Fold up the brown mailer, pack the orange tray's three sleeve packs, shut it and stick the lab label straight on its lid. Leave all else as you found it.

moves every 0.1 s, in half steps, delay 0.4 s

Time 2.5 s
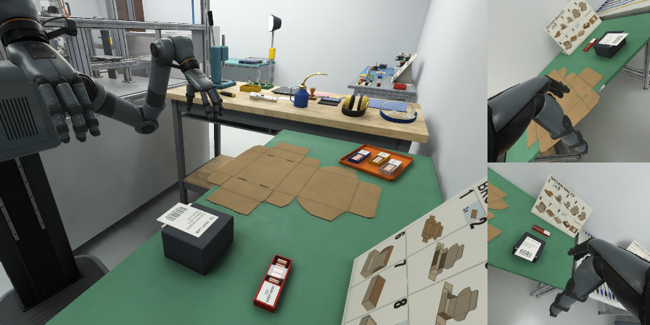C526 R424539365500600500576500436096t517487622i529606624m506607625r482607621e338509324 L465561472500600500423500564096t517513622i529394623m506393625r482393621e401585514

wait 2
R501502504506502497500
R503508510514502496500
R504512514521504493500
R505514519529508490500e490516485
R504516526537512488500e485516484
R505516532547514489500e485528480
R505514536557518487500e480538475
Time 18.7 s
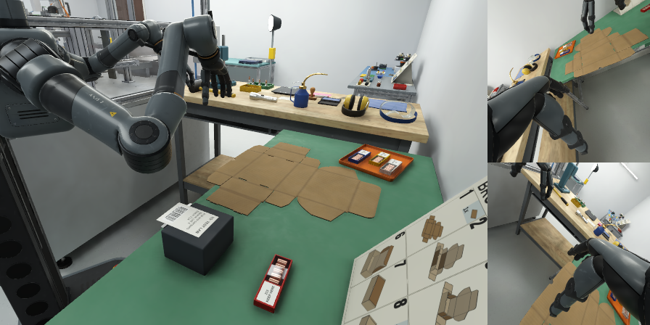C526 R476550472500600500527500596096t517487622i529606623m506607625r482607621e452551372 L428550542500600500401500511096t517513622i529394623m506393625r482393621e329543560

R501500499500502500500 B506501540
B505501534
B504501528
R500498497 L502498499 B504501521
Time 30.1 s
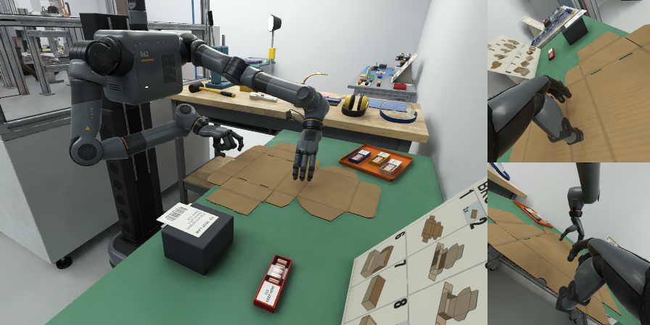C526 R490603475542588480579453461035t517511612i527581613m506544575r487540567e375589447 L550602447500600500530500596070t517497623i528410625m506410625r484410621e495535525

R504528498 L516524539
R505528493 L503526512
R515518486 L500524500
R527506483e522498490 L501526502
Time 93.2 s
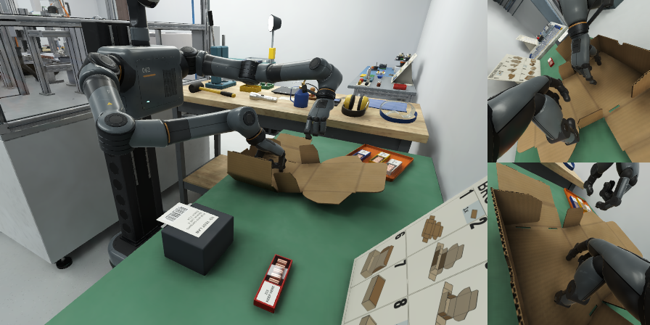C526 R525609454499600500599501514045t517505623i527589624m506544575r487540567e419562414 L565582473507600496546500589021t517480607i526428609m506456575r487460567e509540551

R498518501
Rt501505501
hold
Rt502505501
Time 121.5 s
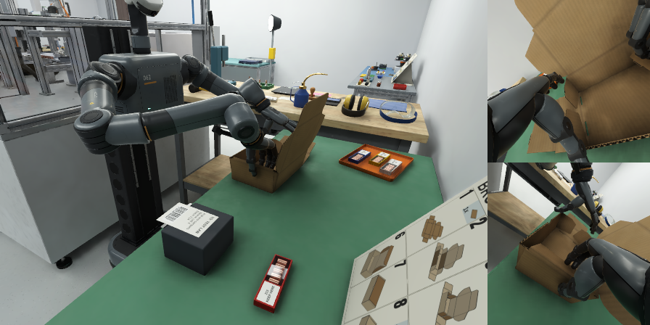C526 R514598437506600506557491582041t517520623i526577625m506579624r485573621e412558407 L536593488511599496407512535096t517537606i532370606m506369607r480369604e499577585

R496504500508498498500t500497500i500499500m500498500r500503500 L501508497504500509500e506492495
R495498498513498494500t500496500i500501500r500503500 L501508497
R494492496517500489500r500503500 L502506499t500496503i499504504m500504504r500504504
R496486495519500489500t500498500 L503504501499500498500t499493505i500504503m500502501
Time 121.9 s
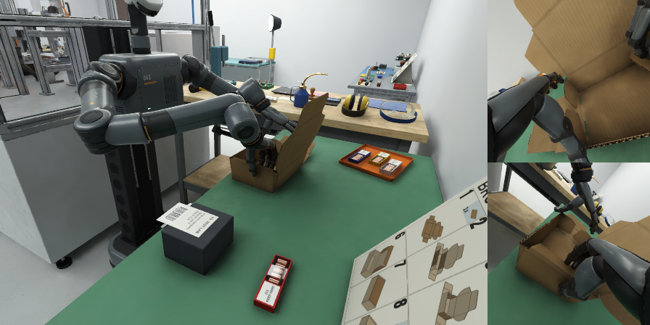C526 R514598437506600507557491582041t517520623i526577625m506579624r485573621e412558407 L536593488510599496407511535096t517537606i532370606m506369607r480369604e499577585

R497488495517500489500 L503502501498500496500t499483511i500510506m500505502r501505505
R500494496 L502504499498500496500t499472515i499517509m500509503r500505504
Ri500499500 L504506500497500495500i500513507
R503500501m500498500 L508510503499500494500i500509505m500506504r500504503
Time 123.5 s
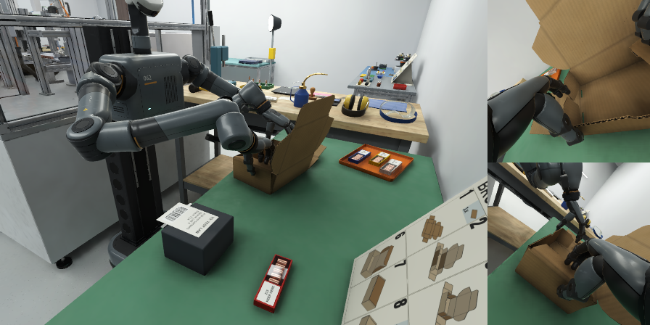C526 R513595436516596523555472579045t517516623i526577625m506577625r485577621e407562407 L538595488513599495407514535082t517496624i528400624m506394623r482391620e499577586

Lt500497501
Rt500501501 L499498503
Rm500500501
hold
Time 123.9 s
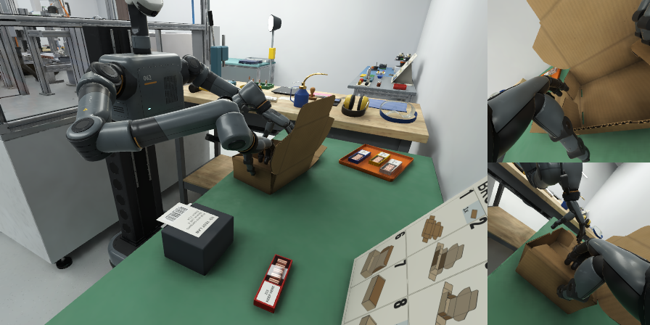C526 R513595436516596523555472579045t517516623i526577625m506577625r485577621e407562407 L538595487513599495407514535096t517521618i530390621m506388622r482388618e499577586

Lt500502499i500497499m500497499r500498499
R500502500495512504500t499502499 L500492500t500508497i501492495m500492495r499492495
R502506499487526511500 L500480500t500505498i500497498m500498499r500498499
R504512498482522513500 L507474497503506507500t500506497i501495496m500495496r499495496
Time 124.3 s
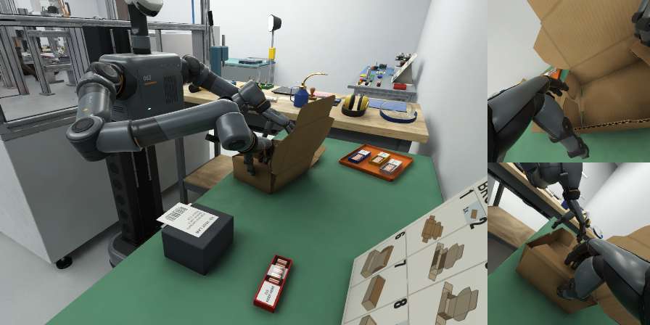C526 R513595436516596523555472579045t517516624i526577625m506577624r485577621e407562407 L538594488513599495407514535096t517518619i530389621m506388622r482388618e499577586

R505514502482510513500t501500500 L517476489507514514500t500507495i501492493m500491493r499492494
R505516502486502513500t501499500 L524486486509516518500t500512491i502486489m500490491r498486488
R504514503491500509500 L524496486509516518500t500512491m500489491
Rt500499500 L516502492505512511500
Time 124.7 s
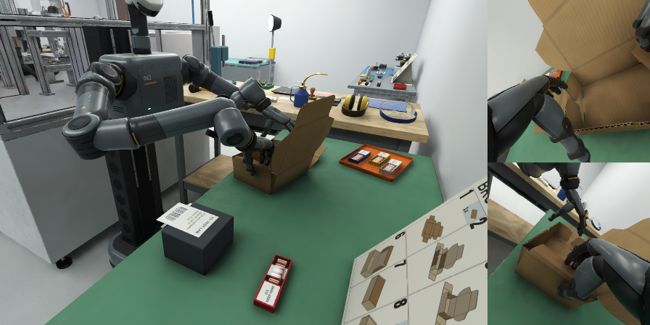C526 R513596436513598515565480574043t516518624i526577625m506578625r485577621e405561406 L538591488512599495407513536096t517524617i530384618m506384619r481384616e500576585

Rm500499500 L505506497
R498506501499500503500 Lt500503496
hold
Ri500501500m500498500
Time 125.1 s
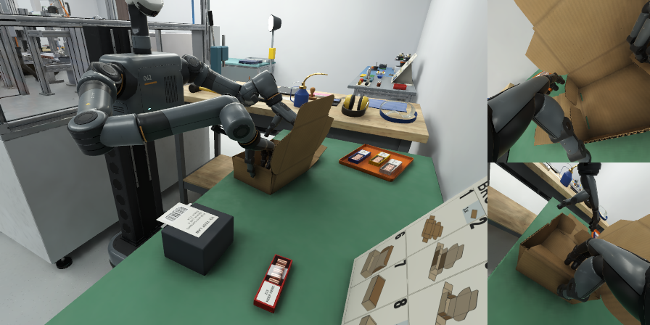C526 R514598436506600506567491573044t517517624i526577625m506578625r485577621e408558406 L542589485499600501412499547096t518531613i532371607m506371609r480371605e503572581

hold
R499504498
L503506501
L508514503497500499500
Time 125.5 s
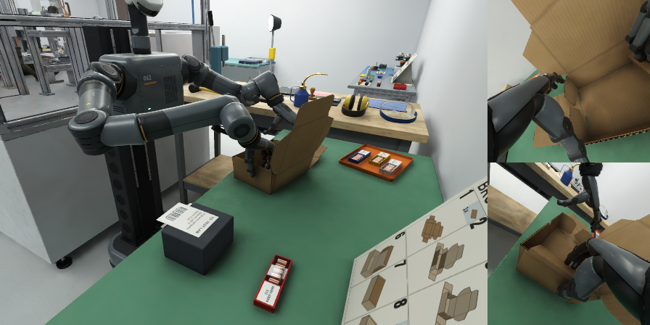C526 R514598436505600506568492573045t517517624i526577625m506578625r485577621e409558406 L542590485499600501412499548096t517537606i532370606m506369608r480370604e503572581

Ri500499500 L508518503
Rm500497500 L503516501499500498500
L499514498
L499512498
L500510500
hold
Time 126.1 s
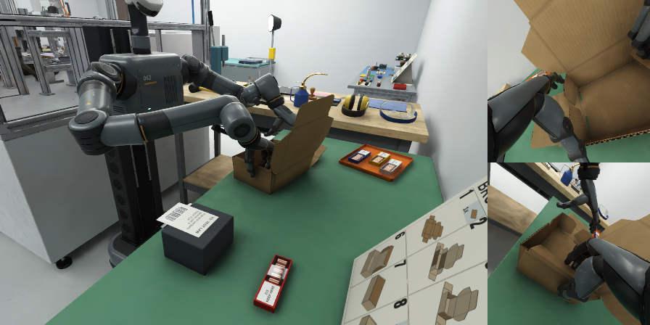C526 R514598436505600506568492573045t517517624i526578625m506578625r485577621e409558406 L543592486499600500412499548096t517537606i532370606m506369608r480370604e502573582

hold
Rm500497499 L498510501i500503502
R499504498500500500500 L496512502t500498501i499505504m500503502r500502503
R498500496505500496500 L498510501503500501500t500497502i500504503m500501501r500503503
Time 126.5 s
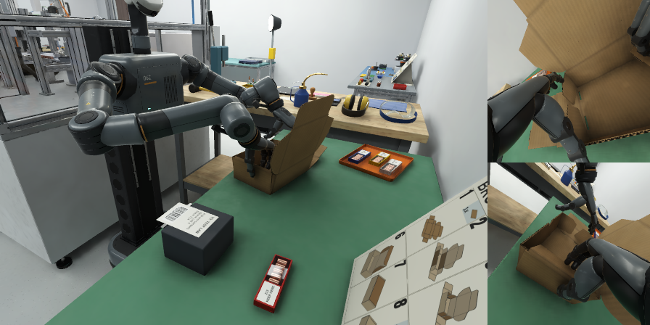C526 R514598436505600506568492573045t517517624i526577625m506578625r485577621e409558406 L543594486501600499412501548096t517537606i532369605m506369608r480370604e502574582

R497494495510500493500 L502508499502500499500t499491507i500508506m500503502r501506505
R497488495513500489500 L502508499499500498500t499483511i499514509m500506503
R497488495514500487500 L502506499499500498500t499480511i499516510m500508504r500505504
R499492498509500491500m500498500 L503508501499500498500i499513508
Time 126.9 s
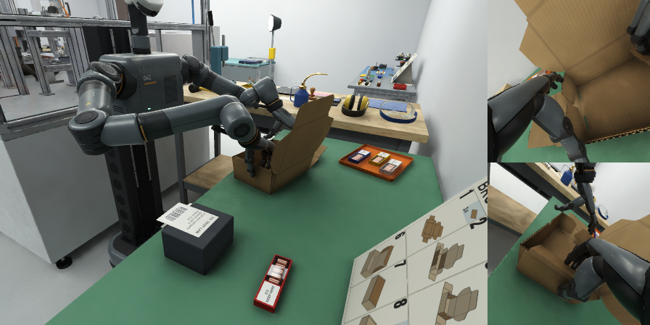C526 R514598436505600506568492573045t517517624i526577625m506578624r485577621e409558406 L543594486502600499412502548096t517537607i532368604m506370608r480370604e501574583

L504512500499500498500t500491504i500508505m500503502r500504503
L506514504501500497500t500499500i500503502r500503503
Rm500500501 L506516504500500496500t500504498i500500501m500499501r500503502
Rt500502500 L505516502497500495500t500506497i500499500m500498500
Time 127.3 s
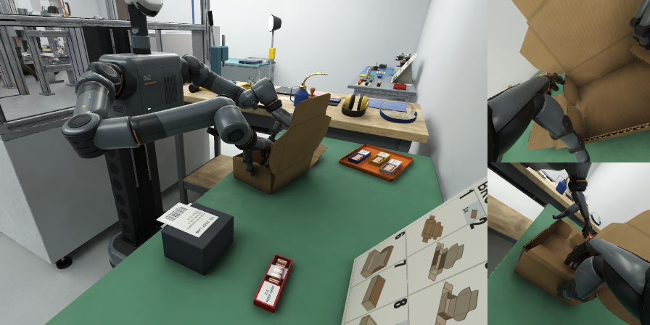C526 R513596436513598514567480572044t517516624i526577625m506576624r485577621e405560405 L543594485505600497412506548096t516524615i531376610m506376611r480376609e501575584

Rm500501500 L504516503497500495500r500501501
Lr500501501
hold
Rt500502500m500501500
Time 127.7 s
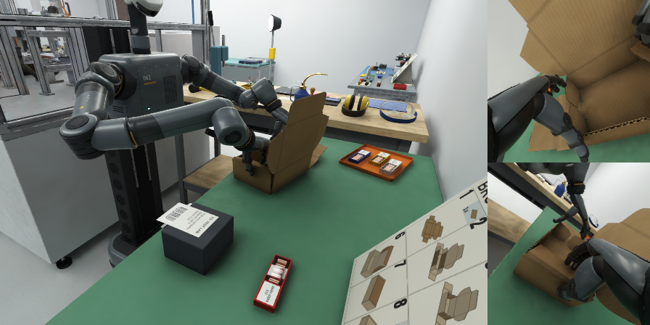C526 R513595436515598516566479572045t517515624i526577625m506575624r485577621e404561405 L544594485507600496412509548096t517521616i531379613m506379613r481380613e501575584

L503514501
hold
L503514501m500500501
R502502499t501502500
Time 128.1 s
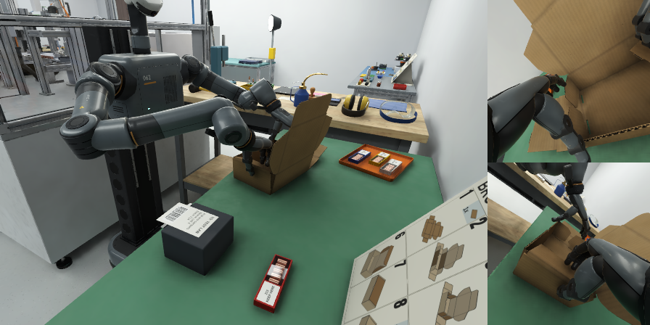C526 R513595436515598516566479572045t517516624i526577625m506576624r485577621e404561405 L544594485509599495413511547096t517528613i531378612m506377613r481381614e500575585

hold
R504502498 L503514501
hold
Lt499497502
hold
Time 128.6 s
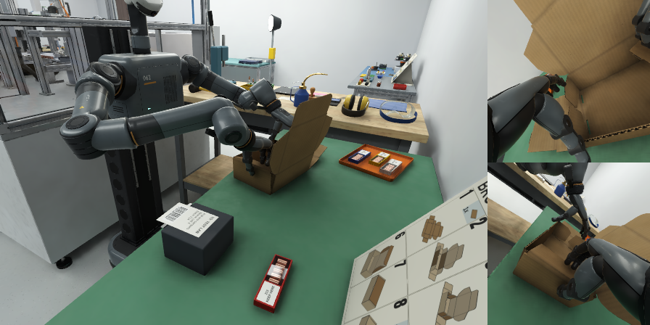C526 R513595436515598516566479572044t517516624i526577625m506577624r485577621e404561405 L544594485509599495413511547096t517528613i531378612m506377614r481382614e500575585

Lm500501500
Rt500502499 L503514501i500503502
Lt500497502
Rt499501499 L501512502499500498500
Rt499501500 L501512502498500496500
L502514504498500496500
L500514504498500496500t500497502r500501501
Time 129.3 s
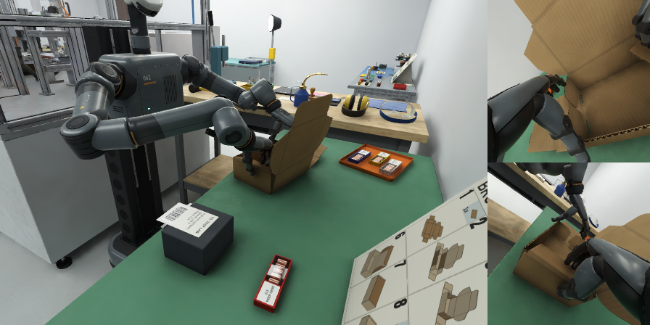C526 R513595435515598516566479572044t517517623i526577625m506577625r485577621e404561406 L544594485509599495413511547096t517528613i531377612m506378614r481382614e500575585

L499516503500500496500
Rm500499500 L501516502500500496500
hold
L503516501
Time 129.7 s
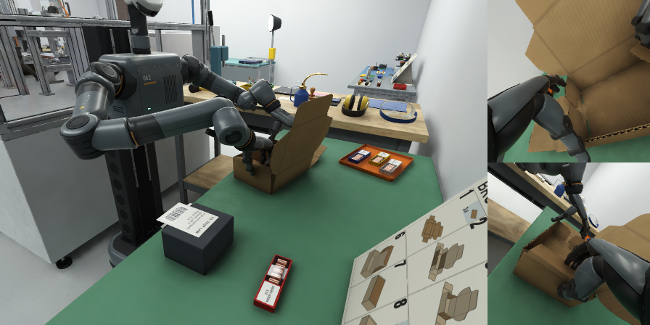C526 R513595435515598516566479572044t517517623i526577625m506578625r485577621e404561406 L544594485511599494413512547096t517528614i531378613m506378614r481382614e500576585

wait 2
L504510498501500502500t500497502
Rt500501501 L505506496502500504500t500499501i500501501r500498498
L505504496503500505500t500502499i500499500m500499500r500495496
L502504499506500508500
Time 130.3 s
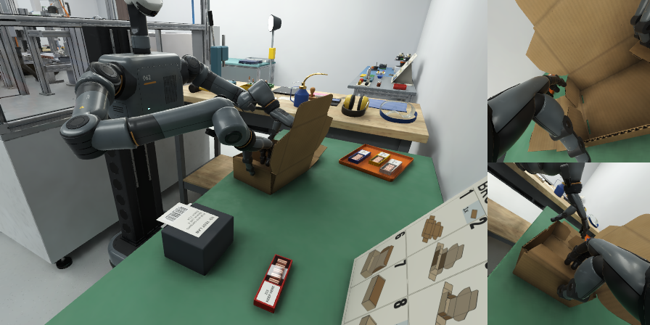C526 R513595435515598516566479572044t517517623i526577625m506577625r485577621e404561406 L544594486512599494413513547096t517528614i531379613m506378614r481383615e500576586

R502502499t500501500 L500502500507500510500t500503498i500501500e509486491
Rm500499500 L502504499504500509500i500502501
L502506499503500507500
Rt500501499 Li500503502
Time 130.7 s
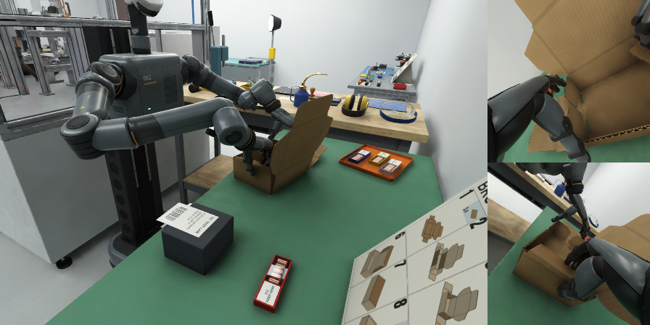C526 R513596436515598516566479572045t517516624i526577625m506577625r485577621e404561405 L544594485509599495412510547096t517527615i531377613m506378614r481381613e500575585

hold
Lt500497502i499505503m500502502r500502502
L502506499t500496502i500503502m500501500
L503506501504500503500t500488506i500508504m500504501
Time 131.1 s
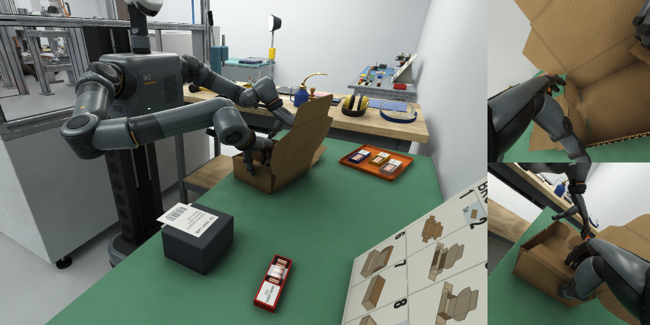C526 R513595436515598516566479572045t517516624i526577625m506577625r485577621e404561406 L544593485504600497412505547096t517530613i531376612m506377614r480378611e501573583

Lt500484508i499510505m500505501r500504503
Lt500491505i500507504m500502501
Rm500499500 Lt500501500i500502501m500499500
Lt500501499i499508505m500506505r500503502
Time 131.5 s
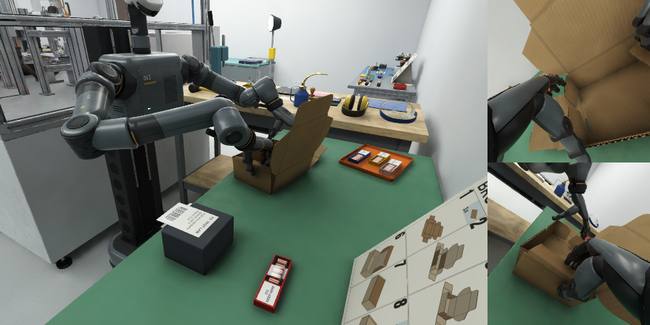C526 R513596436515598516566479572044t517516623i526577625m506577625r485577621e404561406 L544593485504600497412505547096t517528614i531377612m506378615r481379612e502573583

L503508501501500502500t500496500m500505504r500502501
Lt500492502i499510506m500506504r500504502
L502510499503500501500t500492502m500503502r501508504
Rt501501500 Lt500493502i500507503m500503501
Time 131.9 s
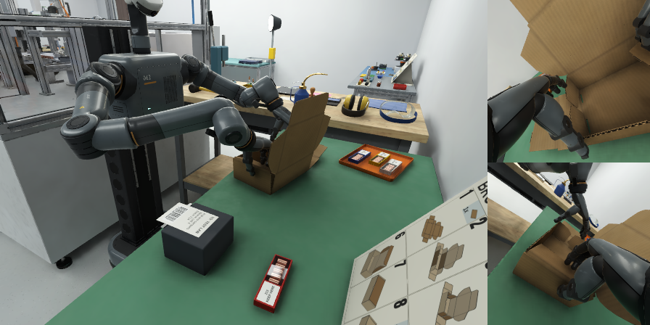C526 R513596435515598516566479572044t517516623i526577625m506577625r485577621e404561406 L544593485504600497412505548096t517518620i531381615m506381616r481383615e502573583

L502510499t500494502i500506503m500502501
Lt500495502i500506503r500501501
Rt500502500 Lt500494501i500506502m500501500
Lt500492502i500508503m500503501r500501501
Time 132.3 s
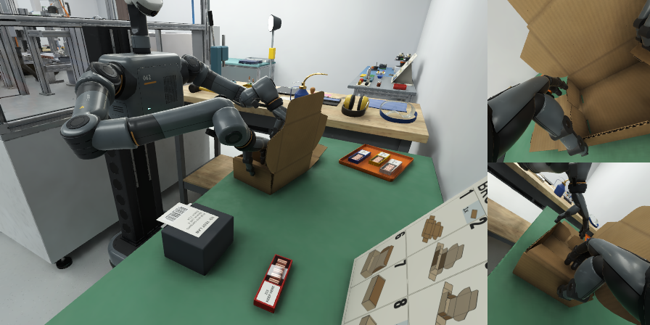C526 R513596435515598516566479572044t517516623i526577625m506577625r485577621e404561406 L545592485506600496412507547096t517514620i530386619m506387621r481388618e501573583

Lt500492502r500502501
Lt500497501i500505502m500501501
Rm500500499 Lt501500500i500504502
Rm500501500 Lt500501500r500501500
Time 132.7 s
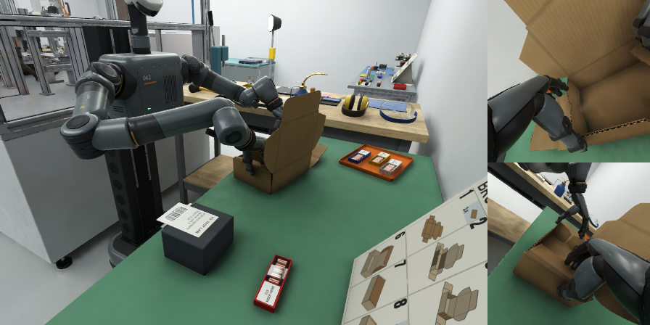C526 R513596436515598516566479572044t517516623i526577625m506577625r485577621e404561406 L545592485506600497412507548096t517510622i530389620m506389622r482392620e502573583

Lt500503499i500502501m500498500r500499499
Rt499501500 Lt500507497i500499499m500496498r499495497
Lt501509496i500497498m500494498r499492496
Rm500499500 Lt501508497
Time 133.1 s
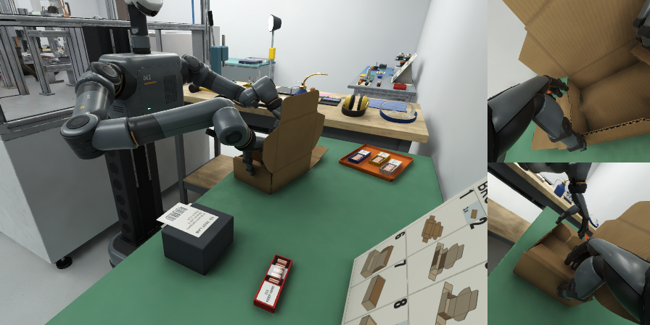C526 R513596435515598516566479572044t517516623i526577625m506577624r485577621e404561406 L545592485506600497412507548096t516509622i530389621m506391623r482393621e502573583

Li500499499
R503502501
R504502503 Li500502501r500499499
R507504505497502504500
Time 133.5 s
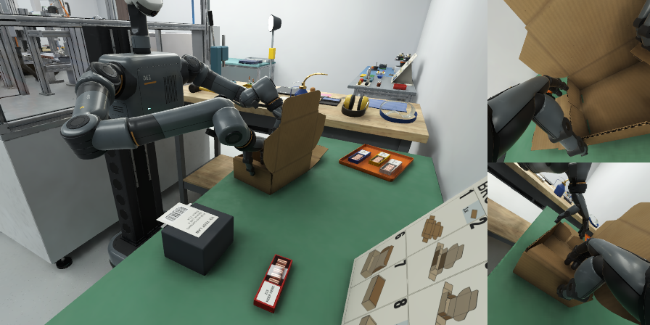C526 R513596435515598516566479572045t517516624i526577625m506578625r485577621e404561406 L545593485506600497412507548096t517516619i530387619m506387621r482389619e502573583

R507508505491502509500 Li500503502
R504514505486500513500 Li500504503
R503520501484500517500
R502522499484500517500i500497500r500497500 Li499505503
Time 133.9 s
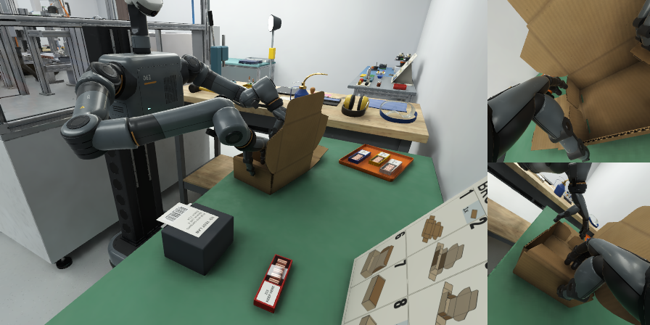C526 R514596436515598516566479572045t517516624i526577625m506577625r485577621e405561406 L545593485506600497412507548096t517521618i530384617m506385621r481386617e502573583

R499524498485500514500t501507500i500496500m500498500r501494500
R497526495486500511500t501507499 Li499505502
R497520493492500506500t501507499i500497499m500497499r500495500 Li499505502
R494514492t500505499i500496499m500497499r500496500 Li499505501
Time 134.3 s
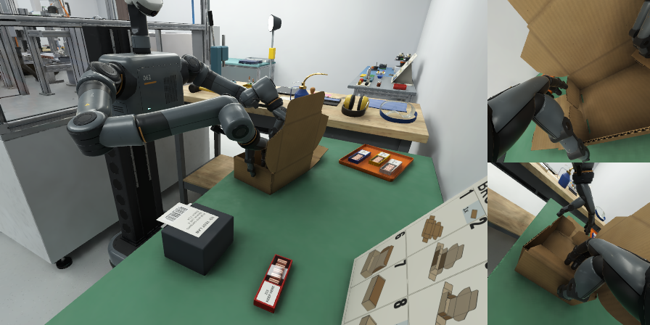C526 R514598436506600506568492573044t516517624i526577625m506577625r485577621e409559406 L545592485506600497412507547096t517521618i530384618m506385621r481385616e502573583

R493508490502500499500
R493502490505500496500t500502500m500498500r500499500
R494500492508500494500t500502500i500497500r500499500 Lt500501500i500502501m500501500
R497498495511500490500 Lt500495502i500504502m500504501r501506504
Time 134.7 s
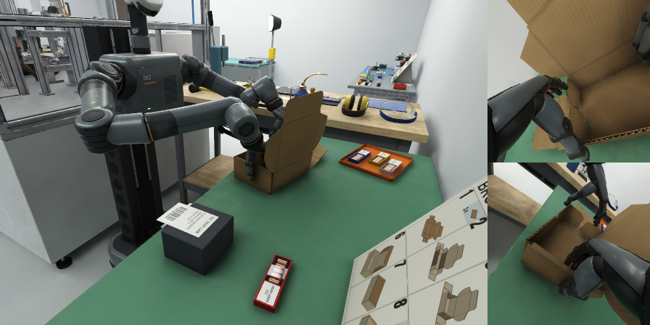C526 R513602435497600497568504573035t517523623i526573625m506575624r485571621e412557407 L545592485506600496412507547096t517521618i530386619m506385621r481385616e501573583

R500498496513500489500t500503500i500496500m500498500 Lt500488504i500507503r500500501
R500498496513500489500t500504499i500496499m500498500r500498500 Lt500481505i499512504m500507501r500504502
R498500496513500489500t500505499i500495499m500497500 Lt500489503i500508503m500503501r500504502
R498500496509502491500t500505499i500494499m500497500 Lt499496500m500502501r501506503
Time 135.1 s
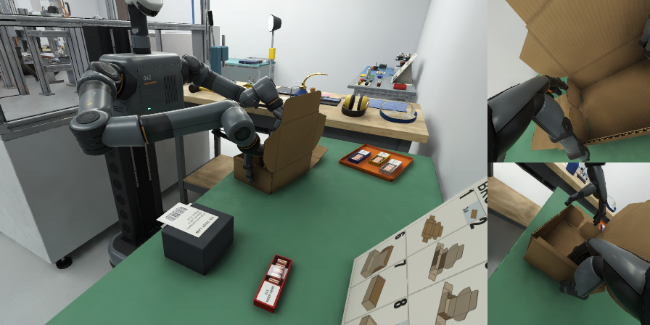C526 R512603434500600500568500573030t517526623i526571624m506572624r485570621e409559406 L545593485506600497412507547096t517521618i530387619m506385621r481385616e501573583

R501500497504502494500t500506499m500497500r500497499 Lt499503499i500505502
Rt501506499i500494499m500497500 Lt500504499i500504502m500500501r500503501
R503500501495500507500t501507498i500494499m500497499 Lt500505499i500503502
R504502503486500513500t501509498i500493499m500496499e524478499 Lt500509497i500498499m500494497r499492495
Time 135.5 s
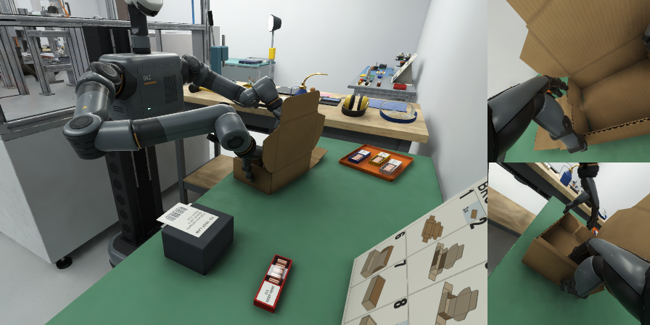C526 R511603434508599510568487572025t517529622i526569624m506570624r485569621e405561406 L545593485506600497412507547096t517510621i530388620m506392622r482390619e502573583

R504504505485500514500t501509498r500499500 Li500497498m500494497
R504502505485500514500t501511498i500494499m500497500r500499500 L501508502
R504502505491500509500t501511497i500494499m500497500 L501508502
R503500501497500504500t501511496i499493498m500496499r500499500 Li500502501r500499500
